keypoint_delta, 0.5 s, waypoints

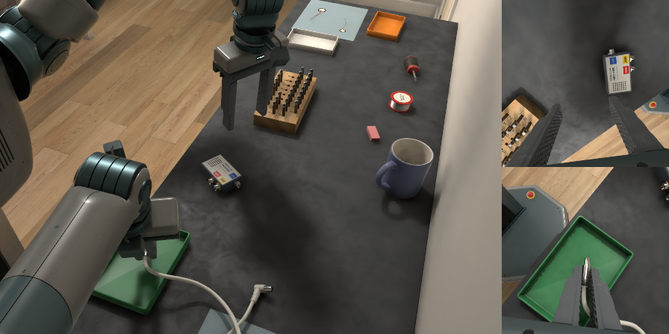R -161 626 436, -4 94 32, 99 0 13, 11. L 1 548 703, -6 99 8, -80 0 -59, 69. Camera 670, 2 70 71, 100 -2 0

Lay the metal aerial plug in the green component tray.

R492520500511501501489501498 L500500500
